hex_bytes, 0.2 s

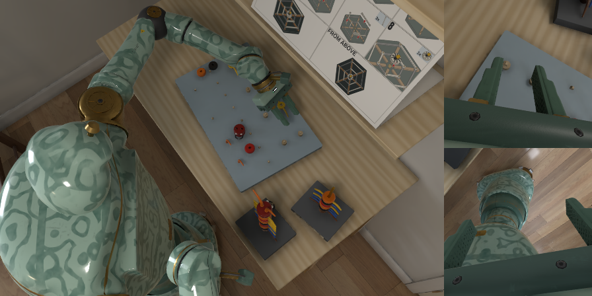R -126 894 71, 0 100 0, 10 0 -99, 110. L 84 1070 544, 53 69 -49, -67 0 -74, 36. Base. Camera 1187, -10 92 39, 99 11 0

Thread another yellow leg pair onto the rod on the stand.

8008008008008008000006326A36F07E67E381CABE800800800
